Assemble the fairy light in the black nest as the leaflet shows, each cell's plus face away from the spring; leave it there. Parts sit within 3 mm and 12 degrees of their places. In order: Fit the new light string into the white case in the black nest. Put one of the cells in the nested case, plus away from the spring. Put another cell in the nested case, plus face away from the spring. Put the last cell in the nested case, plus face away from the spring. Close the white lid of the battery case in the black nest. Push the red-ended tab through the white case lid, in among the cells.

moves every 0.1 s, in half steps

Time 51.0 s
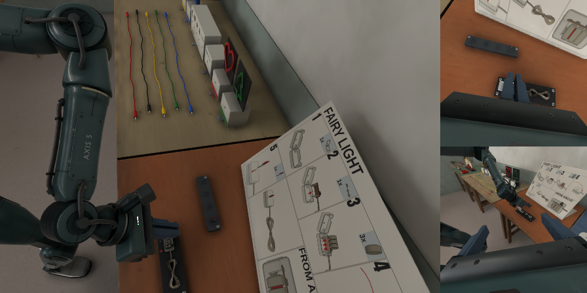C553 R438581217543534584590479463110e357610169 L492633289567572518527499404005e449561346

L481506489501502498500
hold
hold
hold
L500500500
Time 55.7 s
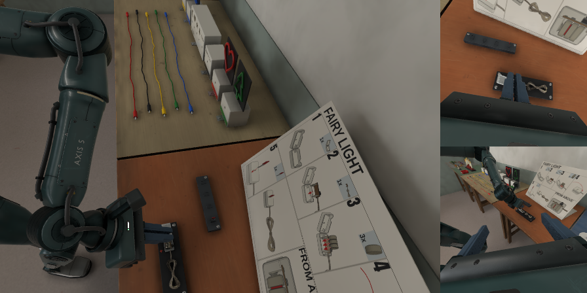C553 R438581217543534584590479463110e357610168 L490632289568571518526499403003e450561345

L486494567e490480562
L487508562
L492522539
L498530513
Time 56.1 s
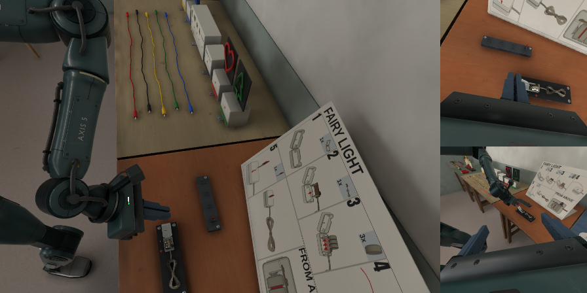C553 R438581217543534584590479463110e357610169 L488635300568571518526499403003e447560356

L500526500
L500518497
L498510499
hold
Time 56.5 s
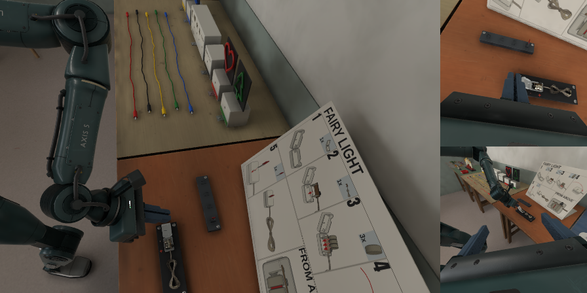C553 R438581217543534584590479463110e357610169 L488638299568571518526499404003e447562355

hold
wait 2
L502500494
L504498491
L504492488
